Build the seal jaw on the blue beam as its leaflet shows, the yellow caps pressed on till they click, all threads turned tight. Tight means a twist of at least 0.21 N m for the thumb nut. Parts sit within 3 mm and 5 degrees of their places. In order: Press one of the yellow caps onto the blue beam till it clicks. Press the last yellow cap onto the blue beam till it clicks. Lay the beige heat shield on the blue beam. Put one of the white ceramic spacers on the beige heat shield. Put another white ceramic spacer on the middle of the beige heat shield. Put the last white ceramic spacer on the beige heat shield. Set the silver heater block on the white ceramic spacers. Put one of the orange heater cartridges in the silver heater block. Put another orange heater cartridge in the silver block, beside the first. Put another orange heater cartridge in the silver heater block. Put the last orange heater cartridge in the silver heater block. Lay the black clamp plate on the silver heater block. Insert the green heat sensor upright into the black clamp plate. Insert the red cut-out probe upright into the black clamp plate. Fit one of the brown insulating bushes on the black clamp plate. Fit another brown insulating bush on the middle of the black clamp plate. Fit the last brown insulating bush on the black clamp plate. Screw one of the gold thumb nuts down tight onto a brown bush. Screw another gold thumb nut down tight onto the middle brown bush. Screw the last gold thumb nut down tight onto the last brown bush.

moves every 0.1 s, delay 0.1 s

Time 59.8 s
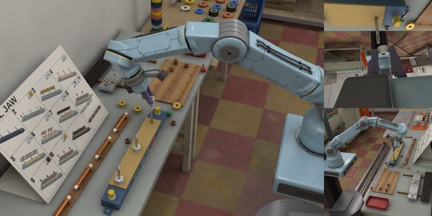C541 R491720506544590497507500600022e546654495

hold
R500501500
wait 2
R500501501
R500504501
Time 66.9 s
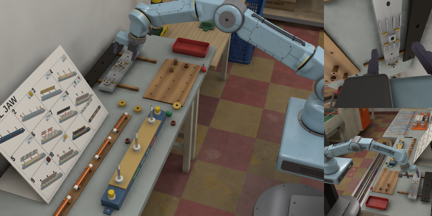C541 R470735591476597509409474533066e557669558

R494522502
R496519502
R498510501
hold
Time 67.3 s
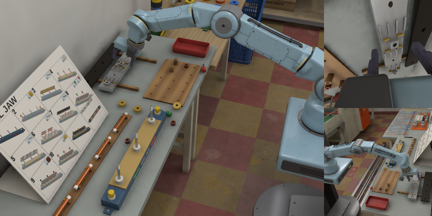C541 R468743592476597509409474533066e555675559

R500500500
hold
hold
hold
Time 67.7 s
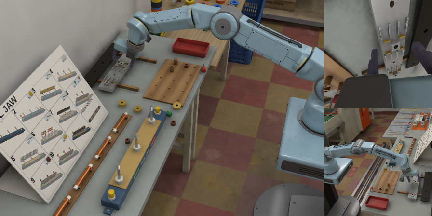C541 R468744592476597509409474533066e554676559

R499503500
R498507501
R497511501
R497513501
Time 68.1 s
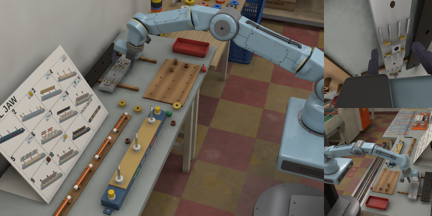C541 R467745592476597509409474533066e554677559

R496511501
R496508502
R497504501
R498502501
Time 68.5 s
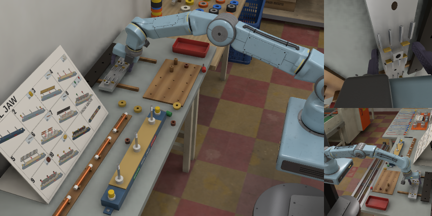C541 R466750593476597509409474533066e552683559

hold
hold
hold
R500499500500500500480
hold
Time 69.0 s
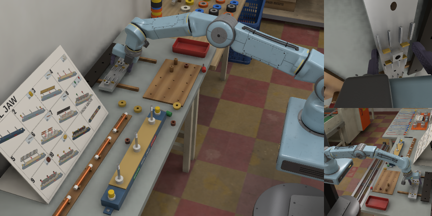C541 R465750593476597509409474533066e552684559

R500500500
hold
hold
hold
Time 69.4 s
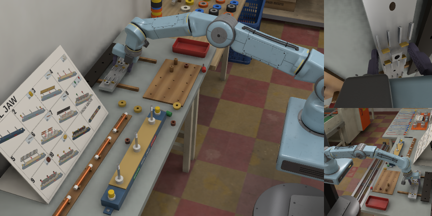C541 R465750593476597509409474533057e552684559

R500496499
R500489498
R500477493
R502463485
R504458474
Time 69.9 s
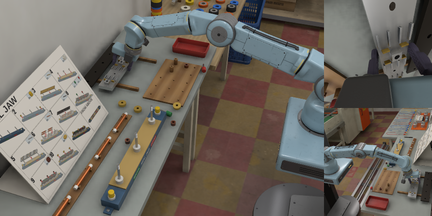C541 R465747592477597508409475533057e552682558

R505462464
R506471457
R507477452
R508480451
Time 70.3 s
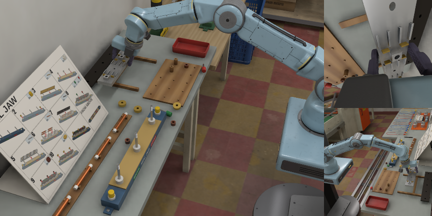C541 R468732577477597509409475533057e556663551

R508483450
R508486450
R508488449
R508490449
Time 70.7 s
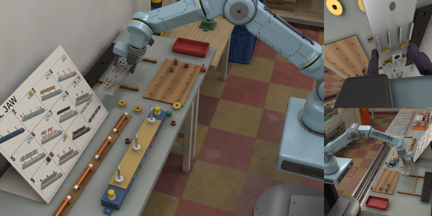C541 R471725555476597509409475533057e560650539

R508491448
R508491449
R508492449
R508494448
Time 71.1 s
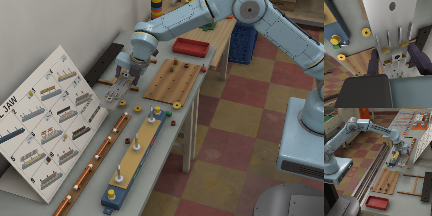C541 R475722532477597509409475534057e564642527

R508495447
R508496448
R508496449
R508497448
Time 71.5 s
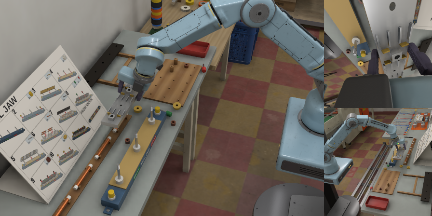C541 R479721510477597509409475533057e566639515

R508499449
R508500452
R507500456
R506501463
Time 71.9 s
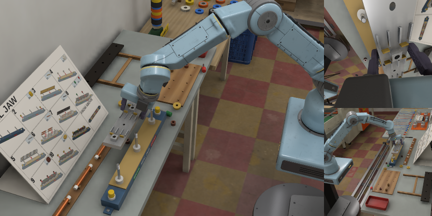C541 R482721490477597509409475533057e567638503

R504504473
R503505481
R502505490
R501503496
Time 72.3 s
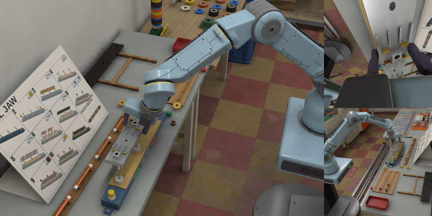C541 R485723476477597509409475533057e567640496

R500501499
hold
hold
R500499501
R500502501
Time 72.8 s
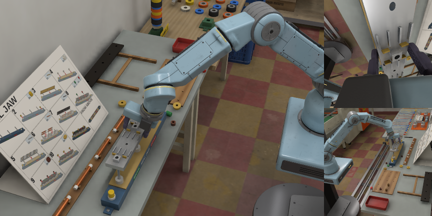C541 R485725474477597509409475533057e567641496

R500503500
R501503500
hold
hold
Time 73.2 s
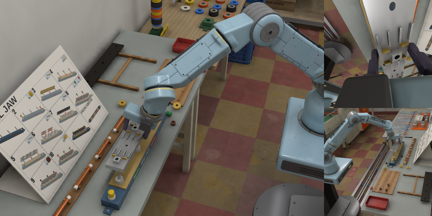C541 R485726474477597509409475533057e566642496

hold
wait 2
R500497499
hold
hold
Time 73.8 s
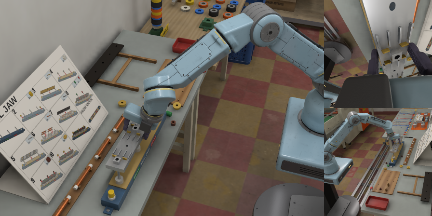C541 R485727474477597509409475533057e566642496

hold
R500506500
R500514500
R500520500
R501521500
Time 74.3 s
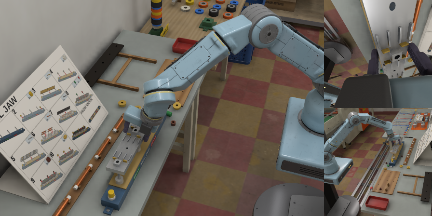C541 R485730474477597509409475533057e565643495

R500523500501500501500
R500516500
R501509500
R500505500
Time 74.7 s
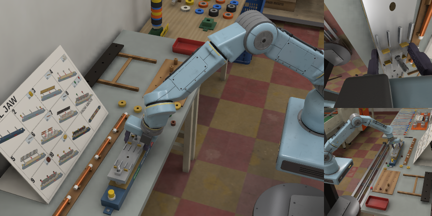C541 R485740474476597509409474533057e562647494

R500500500500500501500
R500498500
hold
hold
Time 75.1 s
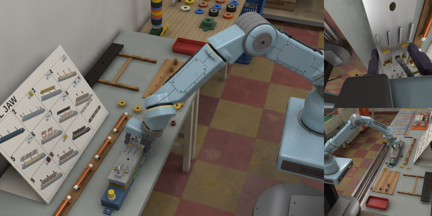C541 R485742474476597509409474533057e562648493

R500500500500500500511
hold
hold
hold
